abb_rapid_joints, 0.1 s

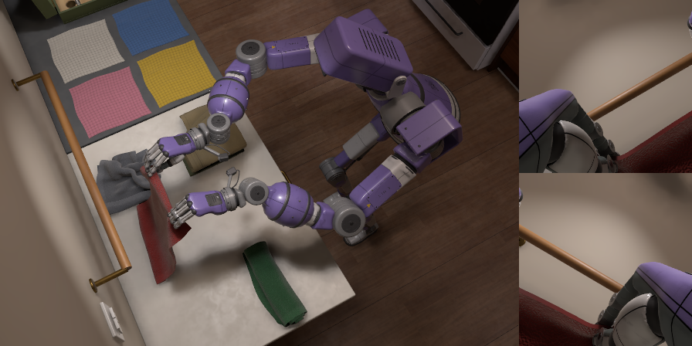R joints 115 27 -79 77 -8 -45 89, 795 -83 1142, 86 9 -50, 51 -1 86, 0, tips 16 43 124, 21 53 126, 3 49 126, -12 47 121. L joints 95 14 -42 75 -11 -39 55, 798 64 1142, 86 -12 -50, -50 1 -86, 0, tips 15 -43 124, 22 -50 126, 3 -48 125, -13 -47 122. Torso joints 375. Base. Camera 828 607 2415, -20 -39 -90, -88 47 0
T_ROB_R: MoveAbsJ [115.3,27.3,-79.0,76.9,-8.5,-44.7,89.3], vmax, fine, tool0;
T_ROB_R: g_MoveTo 0.0;
T_ROB_R: Set_thumb [15.8,42.7,123.9];
T_ROB_R: Set_index [20.8,52.8,126.1];
T_ROB_R: Set_middle [2.9,49.3,126.4];
T_ROB_R: Set_ring [-12.4,46.8,121.2];
T_ROB_L: MoveAbsJ [95.3,14.4,-41.6,75.0,-11.5,-38.6,54.7], vmax, fine, tool0;
T_ROB_L: g_MoveTo 0.0;
T_ROB_L: Set_thumb [15.2,-42.9,123.7];
T_ROB_L: Set_index [22.2,-49.8,125.5];
T_ROB_L: Set_middle [2.8,-47.5,124.9];
T_ROB_L: Set_ring [-12.9,-47.1,121.6];
Set_torso [374.9];
Set_base [0.0,0.0,0.0];

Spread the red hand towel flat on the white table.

T_ROB_R: MoveAbsJ [111.4,30.7,-78.8,85.4,-11.5,-49.5,90.7], vmax, fine, tool0;
T_ROB_R: Set_thumb [21.4,80.8,100.6];
T_ROB_R: Set_index [19.0,26.7,112.5];
T_ROB_R: Set_middle [5.0,33.6,117.4];
T_ROB_R: Set_ring [-12.4,47.2,121.6];
T_ROB_L: MoveAbsJ [90.0,17.6,-42.6,83.8,-13.5,-42.3,56.9], vmax, fine, tool0;
T_ROB_L: Set_thumb [21.4,-80.4,101.0];
T_ROB_L: Set_index [17.3,-23.7,111.5];
T_ROB_L: Set_middle [5.2,-36.6,118.3];
T_ROB_L: Set_ring [-12.8,-47.6,121.6];
Set_base [0.0,-0.1,0.0];
